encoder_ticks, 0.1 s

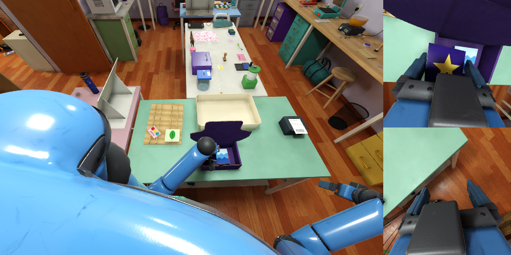R joints 38 11 111 15 -101 -32, 488 -460 174, 42 0 -91, 0 -100 0, 94. L joints -24 -8 124 -12 -97 50, 425 114 122, 36 6 -93, 47 -88 12, 93. Torso joints 704. Base. Head 28 56. Camera 93 33 838, 49 26 -83, 47 -88 0
2478,2178,3306,2221,897,1684,94,1778,1956,3458,1912,940,2612,93,704,0,0,2048,2365,2687

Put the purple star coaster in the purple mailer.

2478,2177,3307,2222,896,1684,94,1705,1973,3378,1862,1062,2726,84,704,0,0,2048,2363,2687
